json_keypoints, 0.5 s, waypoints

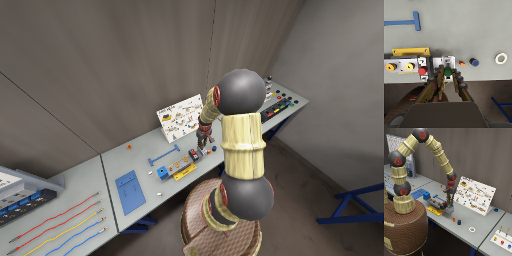R 396 -180 1026, 0 0 -100, 1 -100 0, 22. Base. Camera 39 148 1823, 52 -34 -78, -55 -84 0
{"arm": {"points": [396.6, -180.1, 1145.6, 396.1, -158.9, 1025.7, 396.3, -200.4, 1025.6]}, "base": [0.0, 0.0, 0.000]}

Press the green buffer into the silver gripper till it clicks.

{"arm": {"points": [396.3, -179.4, 1132.4, 396.0, -164.2, 1012.5, 396.1, -193.8, 1012.4]}}
